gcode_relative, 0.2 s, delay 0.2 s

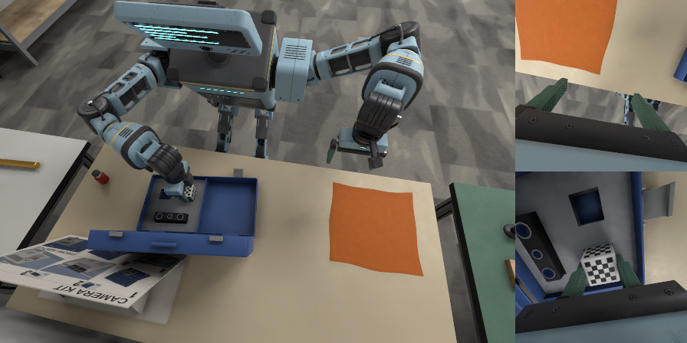R 536 -57 47, 0 0 -100, -99 -14 0, 48. L 420 456 207, 0 0 -100, 0 -100 0, 110. Base. Camera 838 285 823, -48 -12 -87, -19 98 -3

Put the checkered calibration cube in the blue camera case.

T1 G91 G1 X0.1 Y0.0 Z-2.7 A0.0 B0.0 C0.0 S37.5
